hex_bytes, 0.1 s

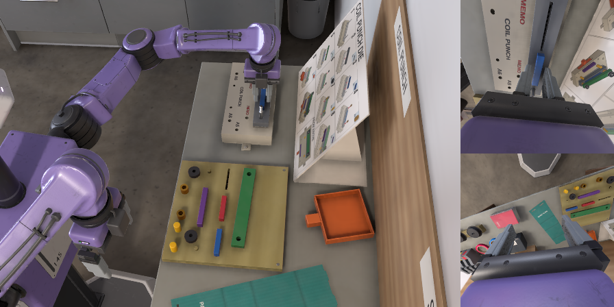R -250 794 389, 0 100 1, 23 -1 97, 94. L 32 1071 978, 0 100 0, 99 0 -11, 25. Base. Camera 1148, -5 81 59, 100 6 0

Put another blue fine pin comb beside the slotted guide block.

80080080080080080000075C7E772E800800800BC4800800800
